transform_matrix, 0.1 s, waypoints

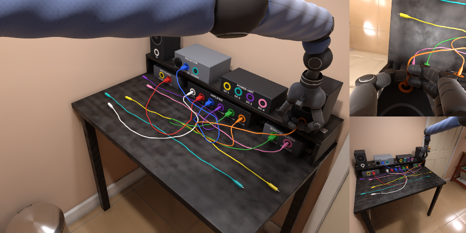R 319 -1167 147, 4 -5 -100, 74 67 -1, 0, tips 0 -13 160, 15 9 161, -15 11 161. Base. Camera -411 -650 775, 80 -10 -60, -12 -99 1
matrix: -0.670 0.742 0.036 0.319 0.740 0.671 -0.050 -1.167 -0.061 -0.007 -0.998 0.147; gripper: 0.000; thumb: 0.000 -0.013 0.160; index: 0.015 0.009 0.161; middle: -0.015 0.011 0.161
base: 0.000 0.000 0.000

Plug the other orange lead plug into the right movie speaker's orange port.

matrix: -0.661 0.749 0.032 0.324 0.748 0.662 -0.048 -1.174 -0.057 -0.007 -0.998 0.149; thumb: 0.000 0.012 0.141; index: 0.015 -0.011 0.148; middle: -0.015 -0.011 0.147
base: 0.000 0.000 0.001
